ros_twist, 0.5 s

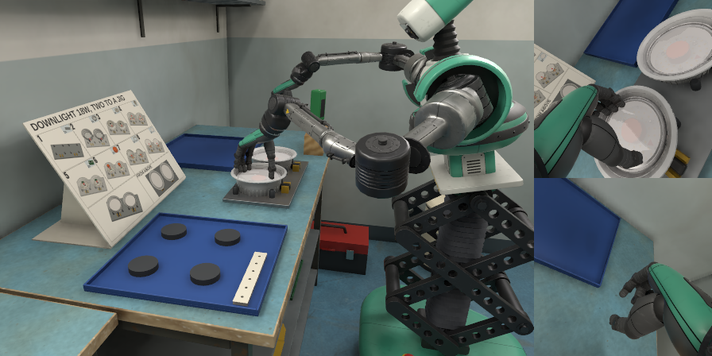R 595 -336 902, 1 -1 -100, 98 -18 1, 18, tips 15 23 124, 15 70 126, 6 44 75, -10 40 66, -21 39 59. L 552 155 845, -1 0 -100, -87 49 1, 76, tips 15 -1 125, 21 -92 125, 4 -93 126, -12 -93 122, -28 -94 107. Base. Camera 279 1168 1229, 22 -91 -36, -97 -24 0

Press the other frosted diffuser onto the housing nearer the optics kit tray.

right_twist: {linear: {x: 0.000, y: 0.000, z: 0.000}, angular: {x: 0.00, y: 0.00, z: 0.00}}
right_gripper: {position: 0.018}
right_thumb: {thumb_x: 0.000, thumb_y: 0.000, thumb_z: 0.000}
right_index: {index_x: 0.000, index_y: 0.000, index_z: 0.000}
right_middle: {middle_x: 0.000, middle_y: 0.000, middle_z: 0.000}
right_ring: {ring_x: 0.000, ring_y: 0.000, ring_z: 0.000}
right_little: {little_x: 0.000, little_y: 0.000, little_z: 0.000}
left_twist: {linear: {x: -0.001, y: 0.001, z: -0.013}, angular: {x: 0.00, y: 0.00, z: 0.00}}
left_gripper: {position: 0.077}
left_thumb: {thumb_x: 0.000, thumb_y: 0.000, thumb_z: 0.000}
left_index: {index_x: 0.000, index_y: 0.000, index_z: 0.000}
left_middle: {middle_x: 0.002, middle_y: 0.000, middle_z: -0.002}
left_ring: {ring_x: 0.000, ring_y: 0.000, ring_z: 0.000}
left_little: {little_x: 0.000, little_y: 0.000, little_z: 0.000}
cmd_vel: {linear: {x: 0.000, y: 0.000}, angular: {z: 0.000}}
